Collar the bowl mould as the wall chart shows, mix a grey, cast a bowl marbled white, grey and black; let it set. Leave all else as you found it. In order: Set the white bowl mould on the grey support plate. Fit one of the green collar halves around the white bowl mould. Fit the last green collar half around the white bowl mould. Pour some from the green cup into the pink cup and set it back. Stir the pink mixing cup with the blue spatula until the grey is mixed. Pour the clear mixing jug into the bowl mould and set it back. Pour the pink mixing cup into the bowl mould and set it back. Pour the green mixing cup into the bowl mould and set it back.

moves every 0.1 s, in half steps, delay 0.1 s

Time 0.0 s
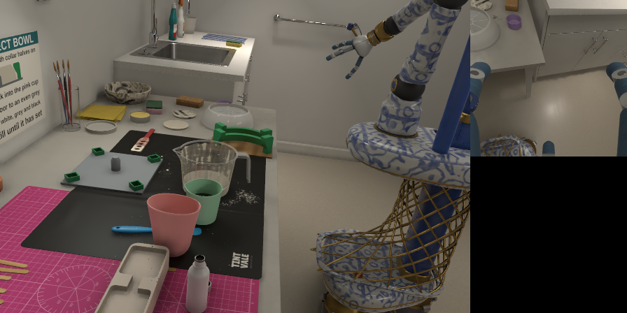C524 R609567669434567535562520576142t500418647i571541647m429541647e659493573

hold
R500504500
R500516500e500516500
R500532500e500534500
R500546500e501544502
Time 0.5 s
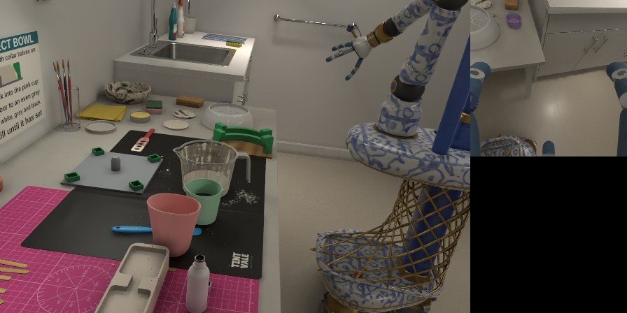C524 R610570669434567535562521576142t500418647i571541647m429541647e660494573

R500552500e502542506
R500550500e502542504
R500542500e500542500
R500540500e499542498
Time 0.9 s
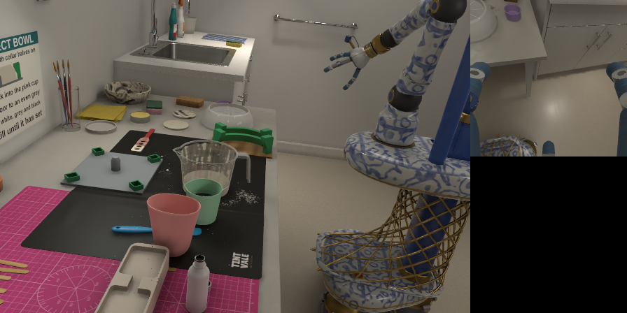C524 R609580669434567535562520576142t500418647i571541647m429541647e660503574

R500540500e500542500
R500540500e500542500
R500534500e498544496
R500520500e497536493
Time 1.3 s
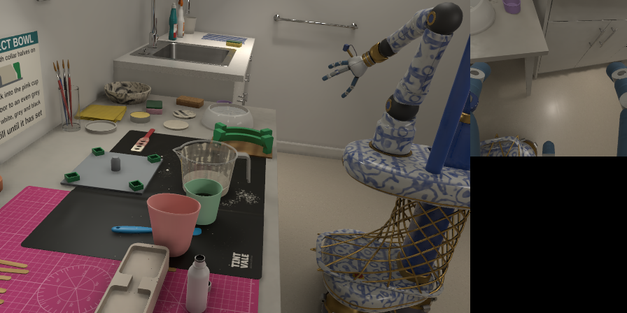C524 R610589669434567535562520576142t500418647i571541647m429541647e660512573

hold
hold
hold
hold
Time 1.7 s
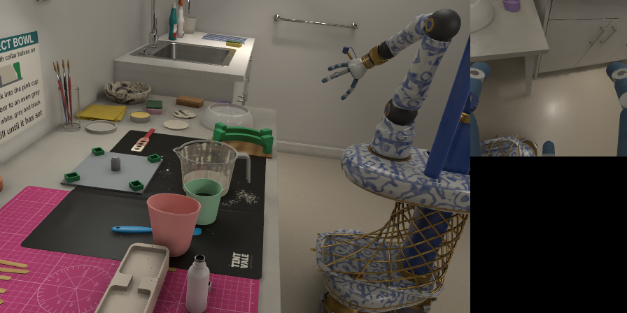C524 R610590669434567535562520576142t500418647i571541647m429541647e659517572

hold
B501502500
B505507501
B510514502
B515522504
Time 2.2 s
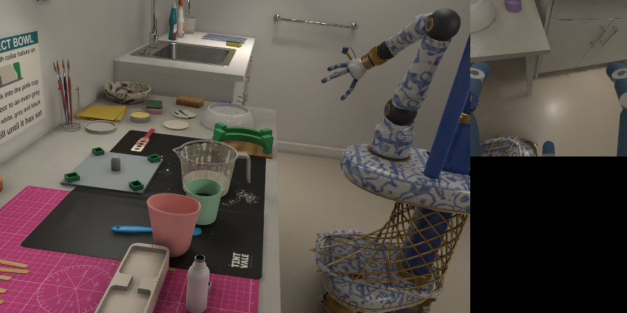C524 R608590667434567535561521576142t500418647i571541647m429541647e659516572

B520529505
B525535506
B528541506
B531546508
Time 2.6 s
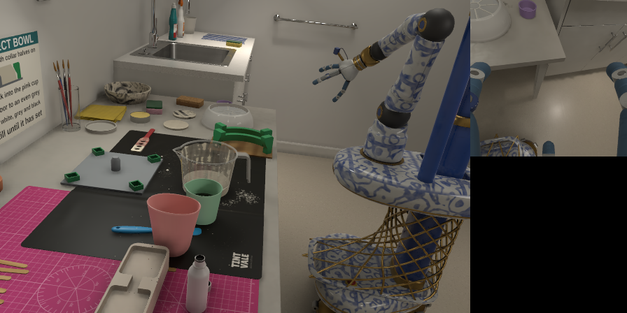C524 R596590655434567534560521577142t500418647i571541647m429541647e649516562

B534550508
B538554509
B539557509
B541560510
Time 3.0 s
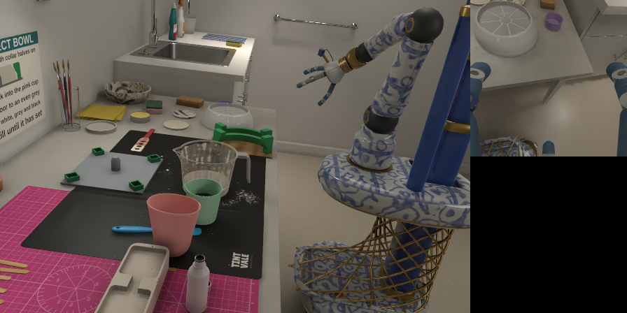C524 R576590635433567532558521578142t500418647i571541647m429541647e632516543

B541560510
B541559510
B540559509
B539558509
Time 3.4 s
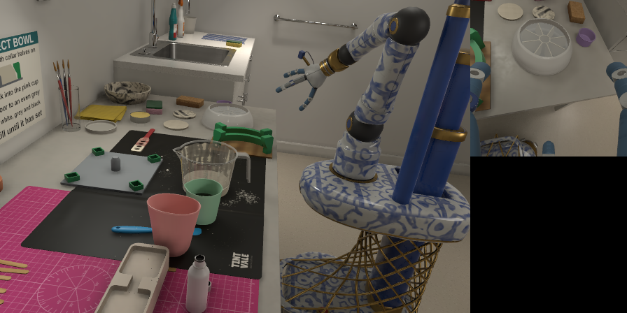C524 R554590610432567531556520580142t500418647i571541647m429541647e613516520

B537555509
B535550509
B532545507
B528540506
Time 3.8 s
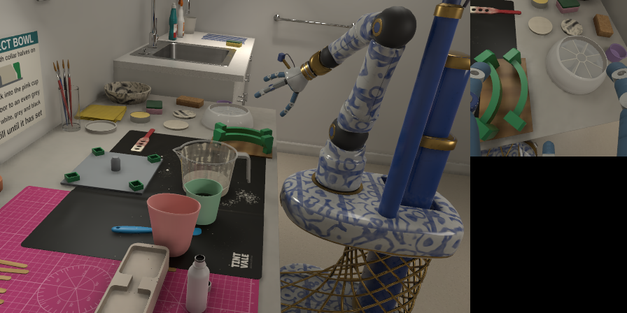C524 R534590587431567529554520582142t500418647i571541647m429541647e595516498

B524535506
B520529505
B515522504
B510515502
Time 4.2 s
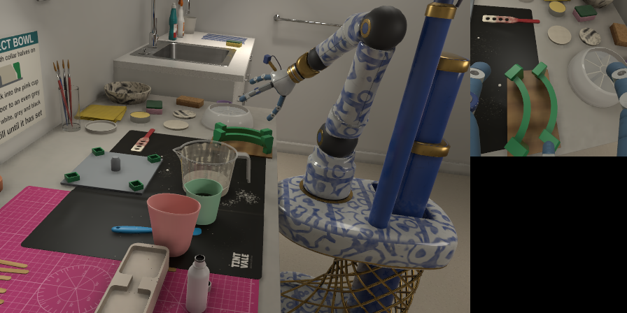C524 R523590573431567528553520582142t500418647i571541647m429541647e584516484

hold
hold
hold
hold
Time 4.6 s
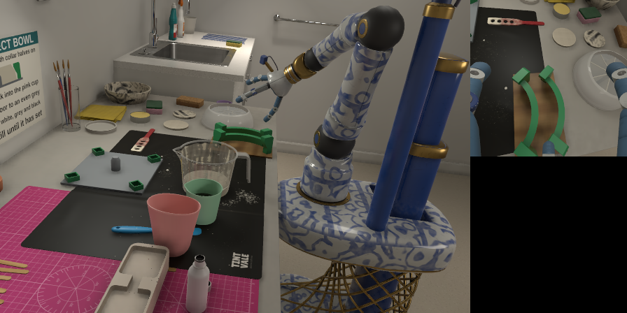C524 R521590571431567528553520583142t500418647i571541647m429541647e581516480

hold
hold
R496500509510492491500t500504500i497498500m503498500
R493500521520482484500t500509500i492495500m508495500
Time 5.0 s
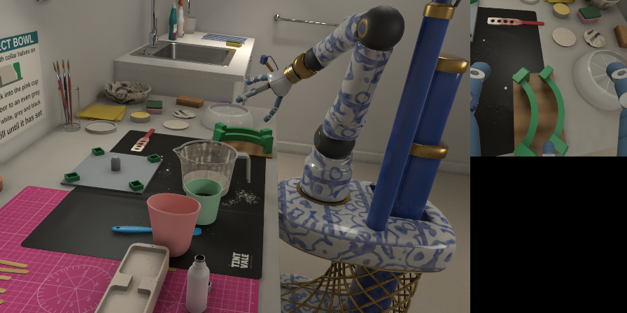C524 R521590571431567528552520583142t500418647i571541647m429541647e581516481

R490500532530472475500t500512500i490494500m510494500
R489500541537464469500t500510500i491495500m509495500
R486498544539462464500t500507500i491495500m509495500
R484498546543460462500t500505500i492496500m508496500
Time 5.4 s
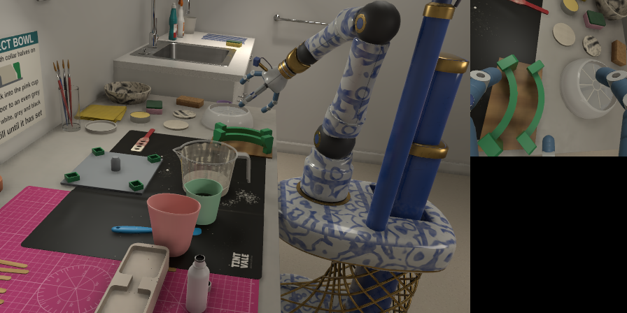C524 R519590578439573529533490594120t500432647i559534647m441534647e581514487

R486500546543460462500t500505500i497498500m503498500
R486500546544460464500t500506500i497498500m503498500
R486500546544460464500t500503501i490494500m510494500
R486500546543458462500t500497500i499500500m501500500
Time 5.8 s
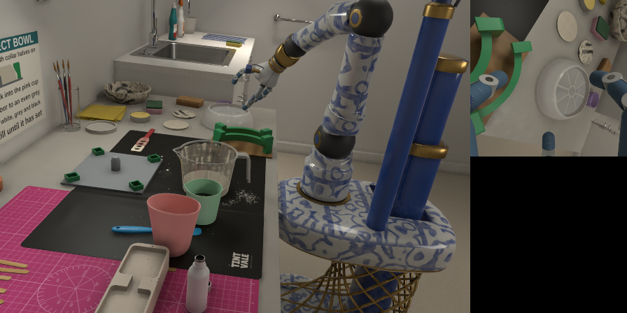C524 R516591588449578537498456590106t500439647i553530647m447530647e579512495

R484502546539454464500t500500499i499500500m501500500
R485504548536452465500t500502499i503502499m497502499
R485506550530450466500
R486508552525446466500
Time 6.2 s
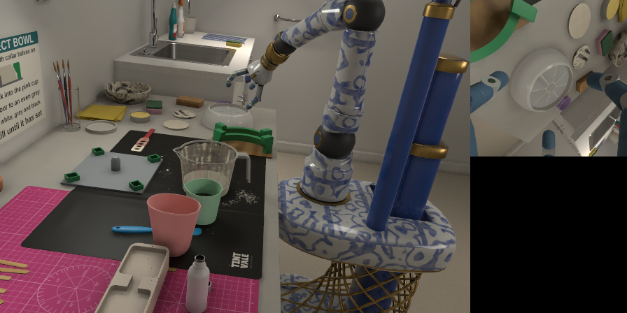C524 R513591598456579543456440567103t500439647i551529647m449529647e577511504

R486510552522442467500
R486510552515442466500i501500500m499500500
R486510552509442466500
R486514554505440467500
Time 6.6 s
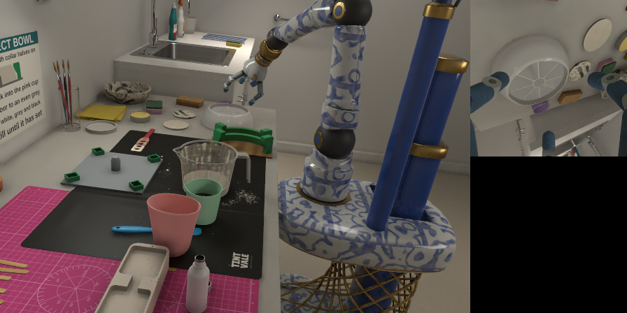C524 R510593609460584536421449533104t500440647i552530646m448530646e574511518

R486514552499438467500
R485514550495438468500e479532602
R485516550494440466500e476540605
R486516552494442466500
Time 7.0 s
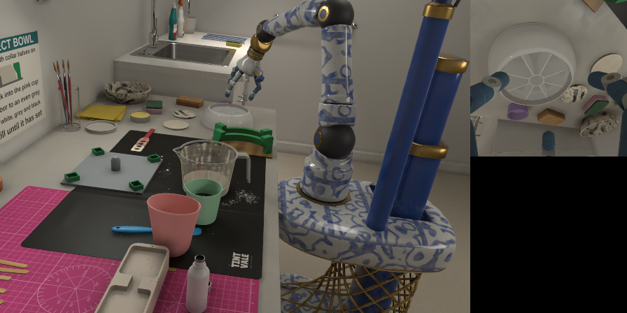C524 R507597619469593518405470492104t500440647i552530646m448530646e569516539

R483516549492442467500
R482516547493444469500
R487514541494450473500
R489510534497458476500
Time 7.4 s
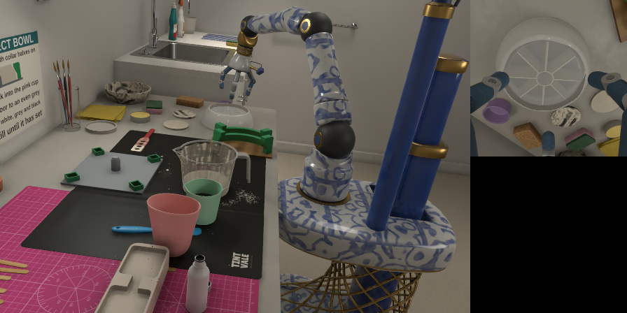C524 R505600629488599503412491454104t500440647i552530646m448530646e561528559

R491508526497468482500
R491506519499476488500
R496502509500488494500
R499500502
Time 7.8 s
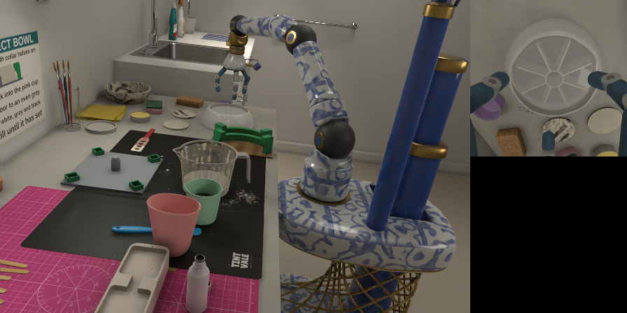C524 R504602634500600500423499436104t500440647i552530646m448530646e553539568

R500500500500500500500
hold
R500498500
R499500498t500498500i502501500m498501500
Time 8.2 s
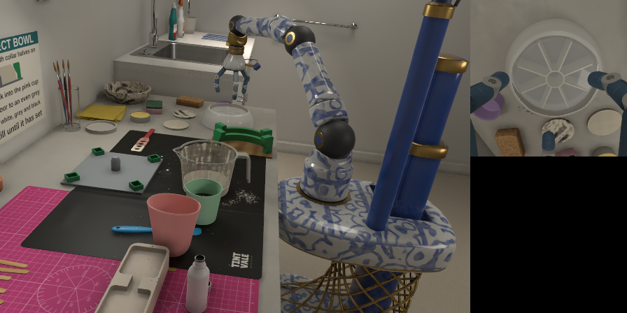C524 R503602634500600500424500435104t500440647i552530646m448530646e552539569

R495516489t500496500i504502500m496502500
R492532479i503502500m497502500
R493538481
R497538490
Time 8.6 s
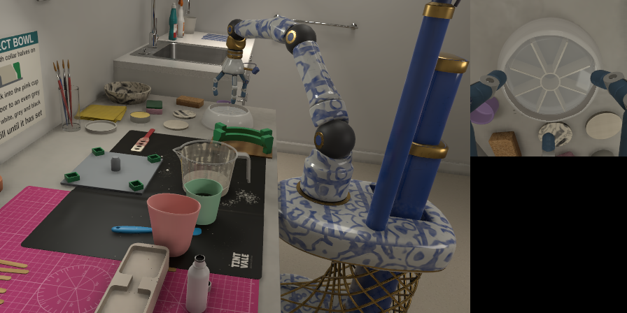C524 R502606631500600500424500435111t500437647i555531646m445531646e552538568

R499540496
R500540500
R500538500
R502534499t500499500i501501500m499501500
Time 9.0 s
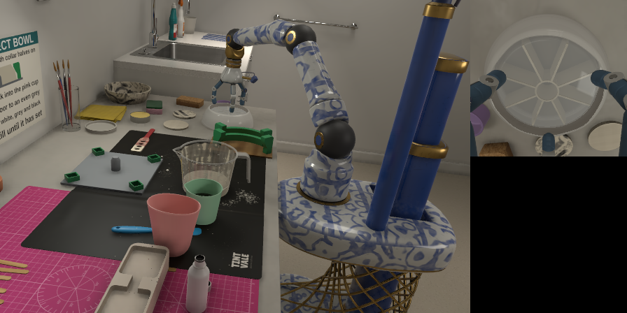C524 R502614630500600500424500436111t500436647i555532646m445532646e552538568

R500520500t500493500i506504500m494503500
Rt500489500i511506500m489506500
Rt500485500i514508500m486508500
hold
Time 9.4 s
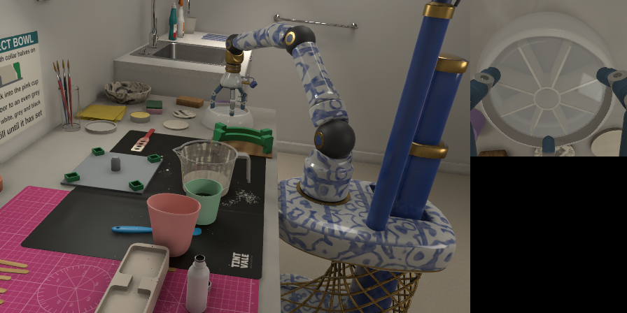C524 R502618631500600500424500436129t500427647i562536647m437536647e552539569

Rt500492499i510506498m493504499
Rt500490498i511507497m491505498
Rt500489497i513509496m490506497
Rt500488496i514510494m489507496
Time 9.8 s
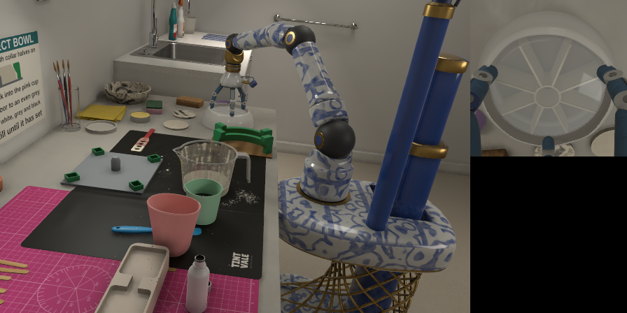C524 R502618630500600500424500436132t500425649i563535650m436537650e552539569

Rt500487494i515511492m487508494
Rt500486493i517512490m486509493
Rt500484493i518513489m485510492
Ri519514489m484510491
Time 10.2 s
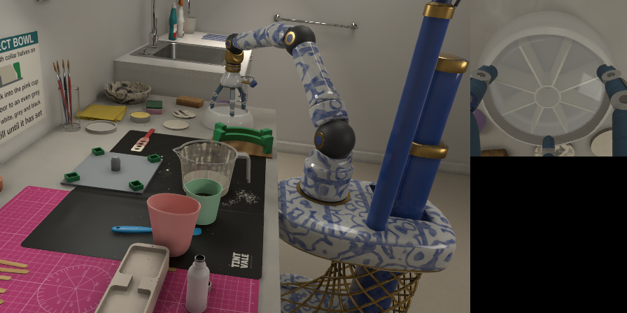C524 R502618630500600500424500436132t500425648i564535650m436537650e552539569

Ri521515488m482511490
Ri522516487m481511489
Ri523517486m480512489
Rt500484494i525518485m479513488
Rt500484494i526519484m477513487
Rt500484494i527519483m476514487
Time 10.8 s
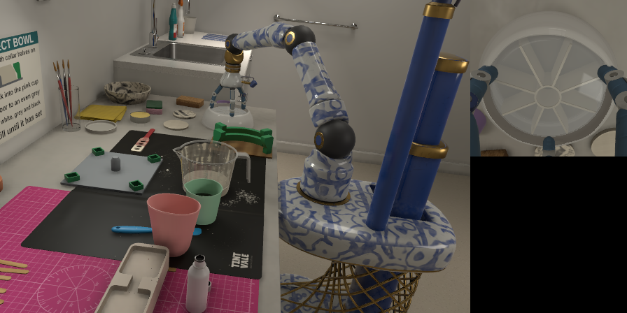C524 R502618630501600500424501435132t500426648i564536649m436538649e552539569

Ri528520482m475514486
Ri530520481m474514485
Ri531520480m473514484
Ri532520478m472513483
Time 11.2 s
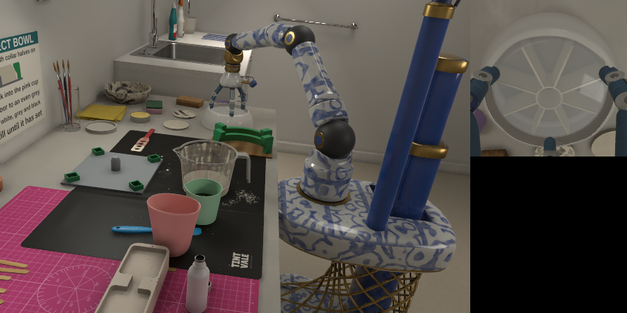C524 R502618630501600501424501435132t500428649i564538650m436540649e552539568

Ri533520477m470513483
Ri535520476m470513482
Ri536519475m469513481
Rt500480493i537519474m468512479
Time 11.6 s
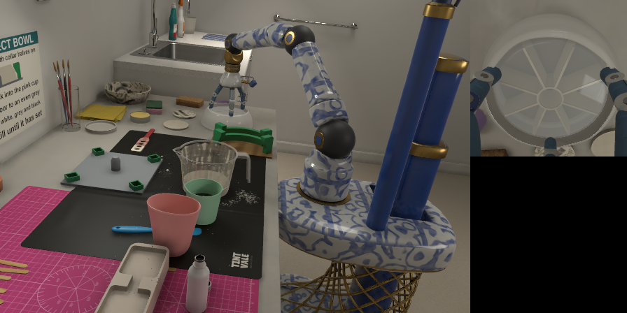C524 R502618630501600501424501435133t500430649i563540650m435541650e551539568

Ri538519472m467512478
R502496499t500479493i538518471m467512477
R499472498499500502500t500479492i538518472m466511476
R496442493t500478492i537517473m468510477
R489416482i537516474m469508479
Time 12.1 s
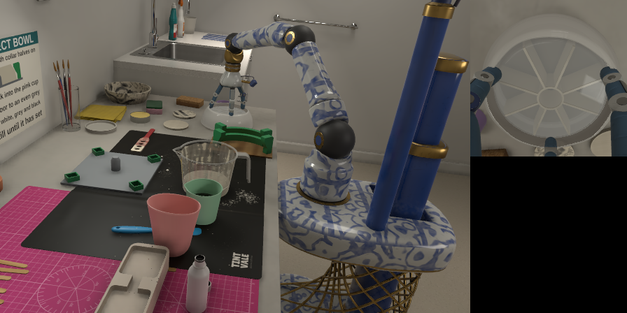C524 R502616630501600500424501435133t500430649i564540651m435541650e552539568

R481410470t500478492i536515475m471507480
R468420449i535515475m473506481
R454436428t500479492i534515476m473506482
R440460407i532516477m472507484
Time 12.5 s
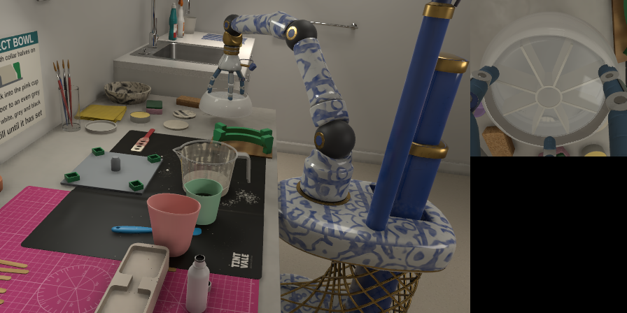C524 R498599624500600500424500436132t500427648i564537651m436538648e551534563

R434482394i531516477m471508485
R430494389t500482493i529515478m470510485
R430496387i528514479m469511485
R430498387i527514480m469513484
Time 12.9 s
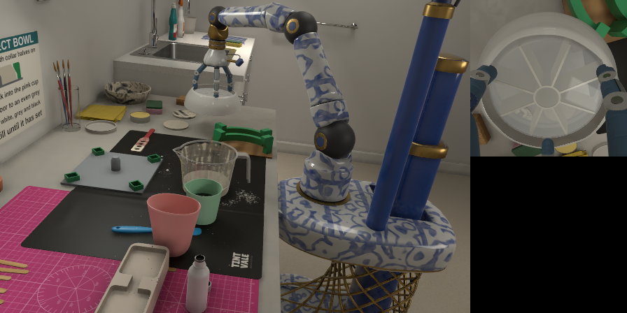C524 R485594603500600501424501436132t500424648i563535652m435535646e548528552

R430498389t500484494m468515484
R430498387i531516484m468516483
R427498386i533516484m468517481
R430498387i535517483m467518479e466508475
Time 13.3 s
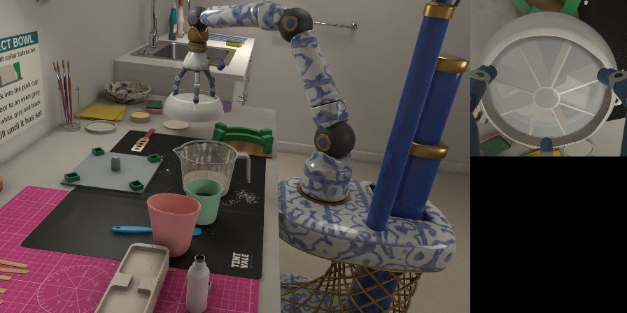C524 R470594579501600501423501436132t500425648i561536646m433535649e543526544

R430498389t500483493i536517481m466517477
R430498389i537518480m465517476
R430498387i538518478m464517474
R430498387i539518476m463517473
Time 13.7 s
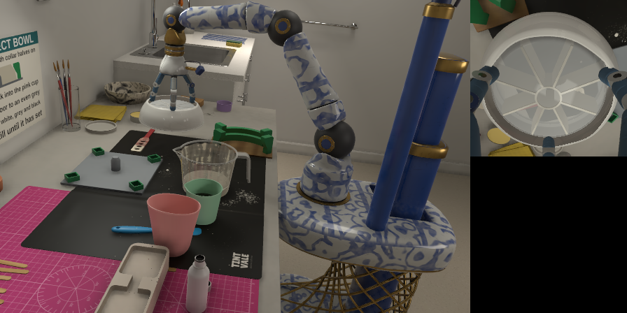C524 R455594555501600501424501436132t500427649i562538648m434539650e534528537

R430498387i539517474m462516472
R430502387i540517472m463515473
R433506392t500480492i541518470m463514474
R438512401i542518469m464513475
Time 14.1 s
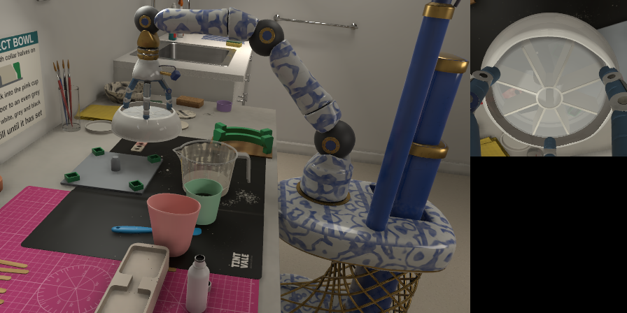C524 R441594531501600501424501436132t500428649i564539651m435540650e521536529

R445518412t500479492i541517469m463513475
R452526422t500480493i540517471
R460528433m461514475
R469524449t500481493m460514474
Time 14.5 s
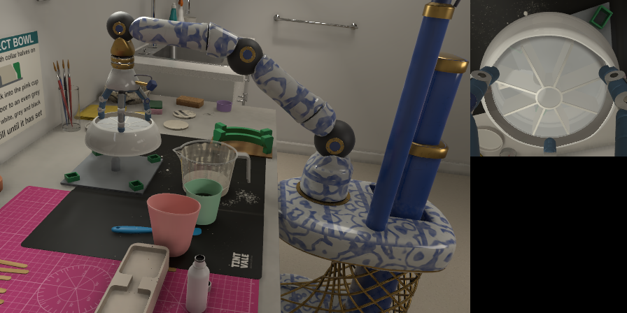C524 R429598512501600500424501436132t500427648i564537649m436539647e509548518

R478516469i540518472m459515474
R492508486i541518471m458515472
R496502495t500482494i541518471
Ri542518470m458516470
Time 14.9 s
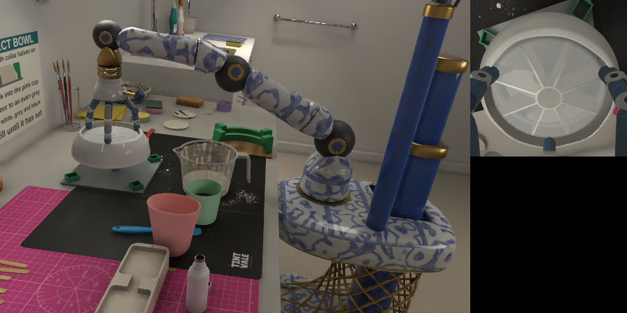C524 R424602504501600500424501435132t500427648i563538649m435539649e503557512

Ri543518470
Rt500482494i543518469m459515470
R502496501i543518468m459514471
R507502504i543517468m460514471
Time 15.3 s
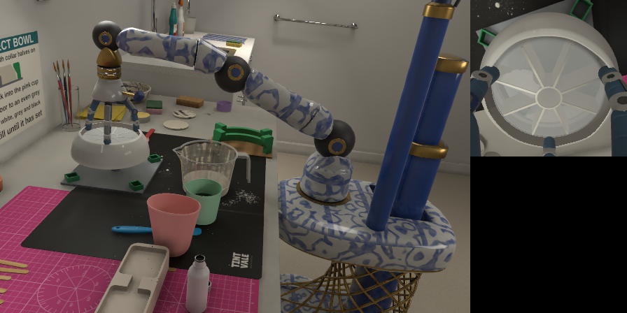C524 R424602504500600500424500435133t500427649i563538651m435539650e503557512

R512508507t500482493i542517469m460513472
R512516505i541516470
R507524502t500482493i540516471
R502528501i540515472
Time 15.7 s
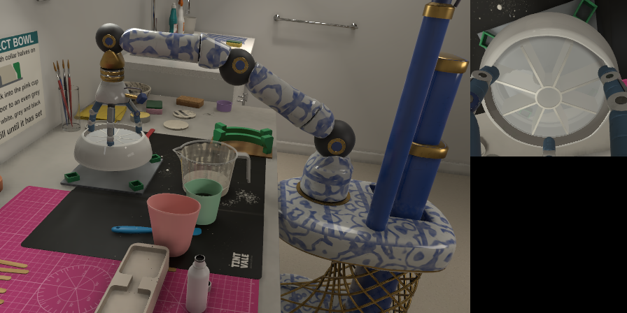C524 R426605505500600500424500435132t500427649i564538651m435538649e505552515

R501530502t500482493i539515473m459514472
R500530500i538514474
R498530501i536514474
R501522502i535513476m459515471
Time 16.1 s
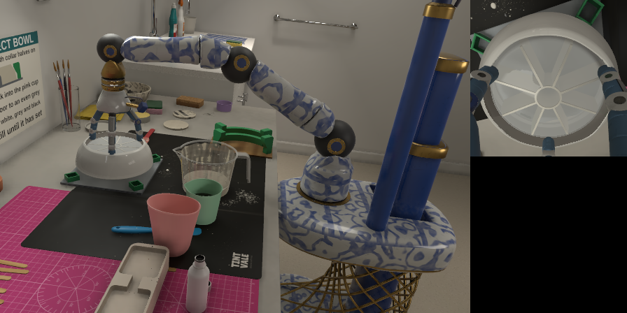C524 R426611505501600500424500435133t500426648i564537651m435537649e506551516

R501520502i534512477m459516471
R501514502i532511478m458516471
Ri531510479m458517470
Rt500484494i530510480
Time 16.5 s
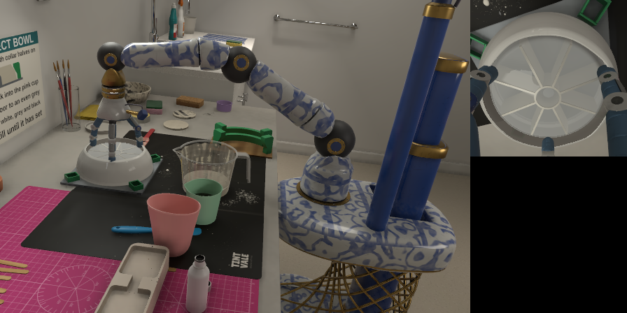C524 R426615505501600500424500435132t500426648i563536651m434536649e506551517

Ri531510482
Ri533511483
Rt500494497i513502493m478511485
Rt500505499i498497499m497503495
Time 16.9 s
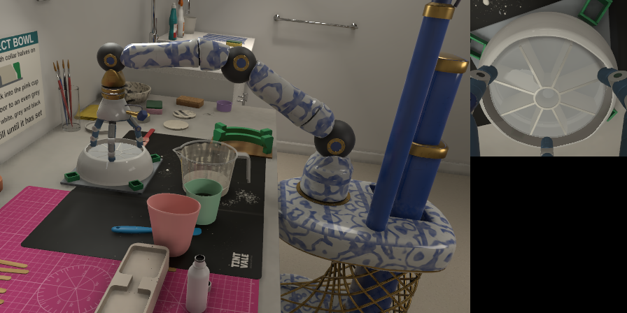C524 R426615505501600500424501435132t500425648i561536647m433536650e506551516

Rt500510499i491494500m504500496
Rt500511500i492496502m508498499
Rt500508500i493497501m510495500
Rt500506499i495497500m511494500
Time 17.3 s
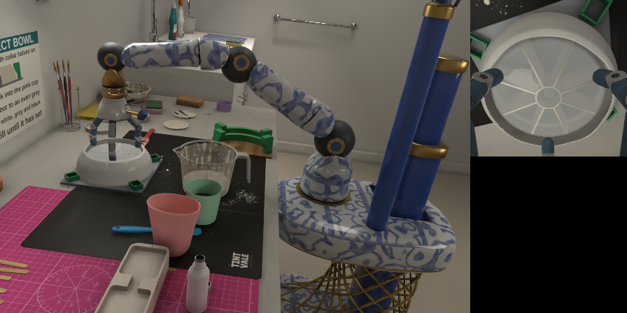C524 R426615506500600500424500435119t500434647i556532646m437535646e506551517

Rt500504500i496498500m509495500
R500500500t500503500m504498500
Rt500499500m503499500
Rt500501500
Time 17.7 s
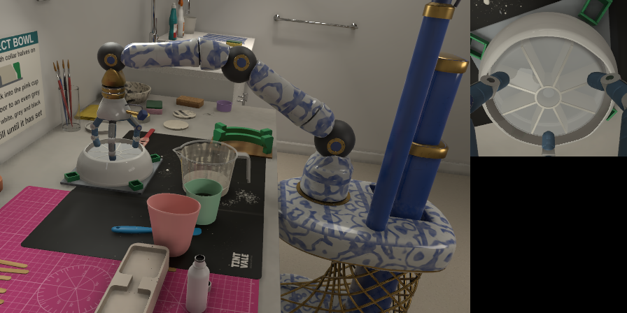C524 R426615505500600500424500435103t500441647i551529646m448530647e506551517

Rt500503500i492495500m508496500
Rt500517500i477487498m523487498
Rt500501500i501501500m499500500
Rm492504500
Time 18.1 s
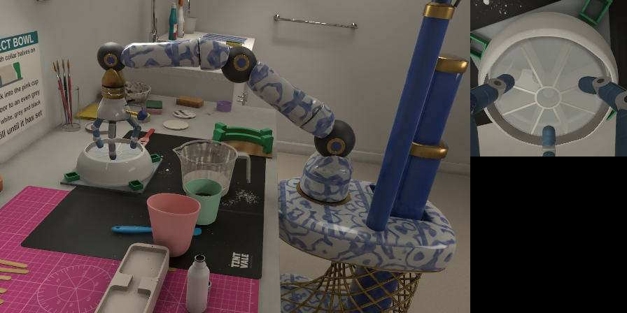C524 R426615505500600500424500435076t500450647i538522646m462522646e506551517

hold
Rt500497500
Ri502501500
R500498500t500501500i500499500m501500500
R500484500i499499500
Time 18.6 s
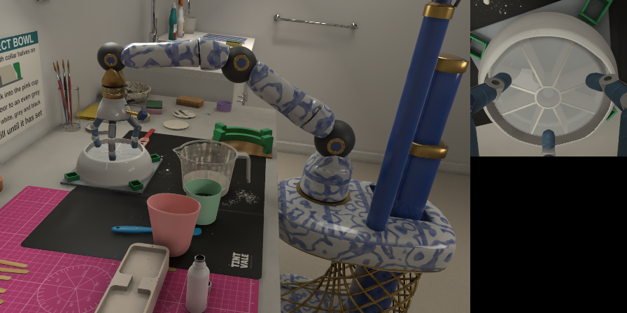C524 R426615505500600500424500435099t500443647i549529647m450529647e506551517

R500470500t500503500i498499500m503499500
R500458500t500504500i496498500m504497500
R502450501t500506500i493496500m506496500
R515434510501500504500t500510500i490494500m510494500
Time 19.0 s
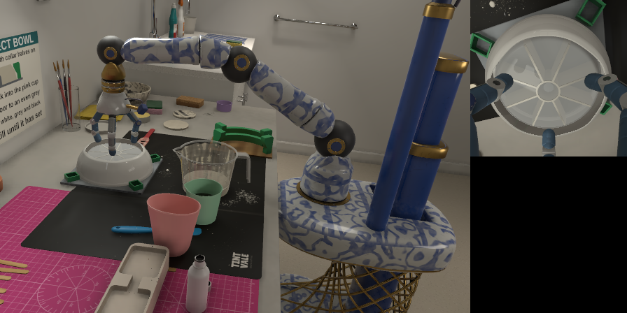C524 R426610505500600500424500435094t500445647i548528647m453528647e506551516

R533426520502500508500i490494500m510494500
R556442534504500515500t500510500i490494500m510494500e585400536
R574470545506500519500t500512500i490494500m510494500
R590484553509500522500t500512500i490494500m510494500
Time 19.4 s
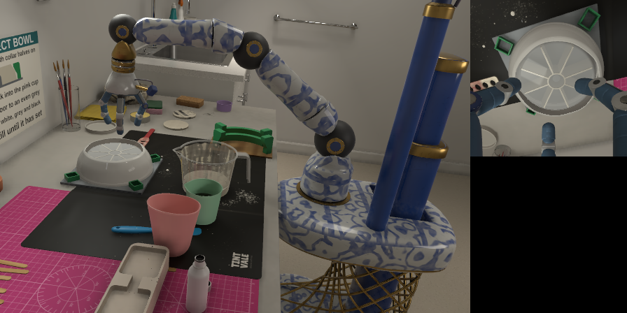C524 R432597509494600502424497435070t500456647i536521647m464521647e516539519

R603490560509500524500t500503499i496498499m504498499
R610494564510500526500t500513496i484491494m516491494
R616494569508500527500t500504500i497499500m503499500
R615496567507500523500t500510497i488493496m512493496
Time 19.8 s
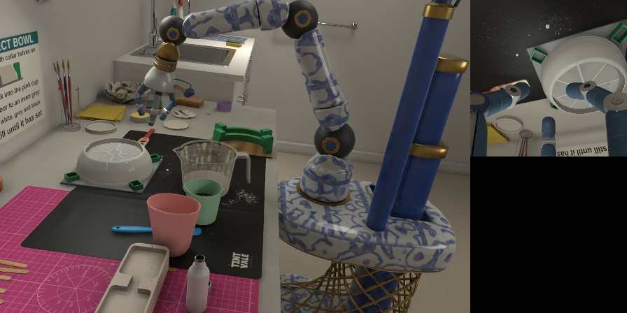C524 R451595522475597508425486435045t500468646i526515645m474515645e546518521

R613498567505500517500t500497502i505503503m495503503
R609498568503500512500
R609500568502500506500t500496502
R609502568498500501500
